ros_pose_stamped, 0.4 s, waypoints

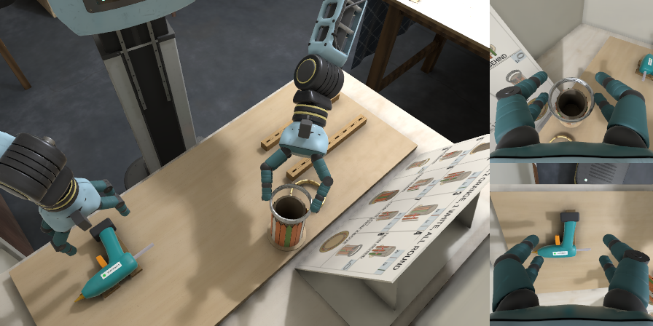R 487 -229 153, -14 5 -99, -25 97 8, 91, tips 19 -54 131, 19 53 131, -19 53 131, -19 -54 131. L 611 99 170, 64 -58 -50, -67 -74 0, 67, tips 19 42 131, 19 -42 131, -19 -44 131, -19 44 131. Base. Camera 893 -107 777, -52 23 -82, 43 90 -3
right_pose: {position: {x: 0.4874, y: -0.2291, z: 0.1534}, orientation: {x: 0.127, y: -0.989, z: -0.034, w: 0.064}}
right_gripper: {position: 0.0912}
right_thumb: {thumb_x: 0.0188, thumb_y: -0.0541, thumb_z: 0.1309}
right_index: {index_x: 0.0186, index_y: 0.0533, index_z: 0.1314}
right_middle: {middle_x: -0.0186, middle_y: 0.0534, middle_z: 0.1313}
right_ring: {ring_x: -0.0186, ring_y: -0.0539, ring_z: 0.1310}
left_pose: {position: {x: 0.6113, y: 0.0992, z: 0.1703}, orientation: {x: 0.809, y: -0.309, z: 0.466, w: 0.180}}
left_gripper: {position: 0.0674}
left_thumb: {thumb_x: 0.0186, thumb_y: 0.0417, thumb_z: 0.1309}
left_index: {index_x: 0.0186, index_y: -0.0419, index_z: 0.1312}
left_middle: {middle_x: -0.0186, middle_y: -0.0440, middle_z: 0.1309}
left_ring: {ring_x: -0.0186, ring_y: 0.0440, ring_z: 0.1310}
base: {forward: 0.0000, left: 0.0000, turn_left: 0.000}

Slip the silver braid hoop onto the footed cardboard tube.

right_pose: {position: {x: 0.4869, y: -0.2299, z: 0.1537}, orientation: {x: 0.132, y: -0.988, z: -0.037, w: 0.066}}
right_gripper: {position: 0.0910}
right_thumb: {thumb_x: 0.0187, thumb_y: -0.0539, thumb_z: 0.1307}
right_index: {index_x: 0.0186, index_y: 0.0536, index_z: 0.1314}
right_middle: {middle_x: -0.0186, middle_y: 0.0538, middle_z: 0.1312}
right_ring: {ring_x: -0.0186, ring_y: -0.0543, ring_z: 0.1309}
left_pose: {position: {x: 0.6100, y: 0.0993, z: 0.1521}, orientation: {x: 0.809, y: -0.310, z: 0.466, w: 0.180}}
left_gripper: {position: 0.0680}
left_thumb: {thumb_x: 0.0186, thumb_y: 0.0410, thumb_z: 0.1309}
left_index: {index_x: 0.0186, index_y: -0.0424, index_z: 0.1310}
left_middle: {middle_x: -0.0186, middle_y: -0.0301, middle_z: 0.1299}
left_ring: {ring_x: -0.0186, ring_y: 0.0300, ring_z: 0.1300}
base: {forward: -0.0001, left: 0.0001, turn_left: 0.000}
